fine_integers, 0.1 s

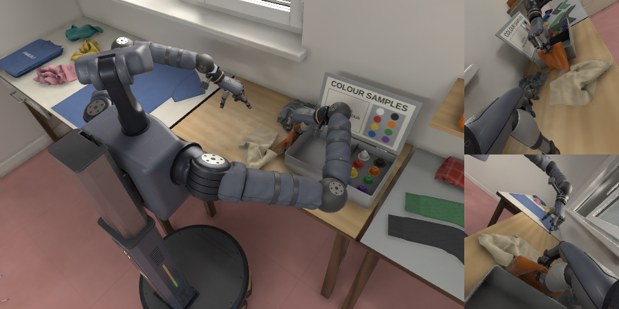R 529 -218 112, 1 28 -96, 4 96 28, 0, tips 17 43 122, 23 58 125, 7 58 125, -10 43 56, -22 42 51. L 525 59 122, 0 0 -100, -47 88 0, 72, tips 15 12 123, 15 -106 124, 6 -43 74, -10 -40 66, -21 -39 59. Base. Camera -259 -649 1006, 47 47 -75, 61 -79 -11
52887,-21812,11182,646,31043,4513,37,1665,4254,12236,2344,5801,12499,677,5781,12524,-992,4316,5594,-2199,4222,5082,52495,5934,12235,7548,-30440,33,7200,1513,1241,12293,1508,-10578,12361,643,-4341,7376,-959,-4030,6587,-2099,-3924,5906,0,0,0

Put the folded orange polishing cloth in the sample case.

52851,-22966,10882,636,30924,5046,0,1732,5671,11598,2171,4964,12178,549,4912,12121,-1006,4289,5659,-2165,4225,5071,52488,5942,12213,7547,-30439,30,7184,1523,1247,12318,1498,-10514,12370,641,-4356,7346,-969,-4039,6543,-2068,-3939,5886,-1,0,-5
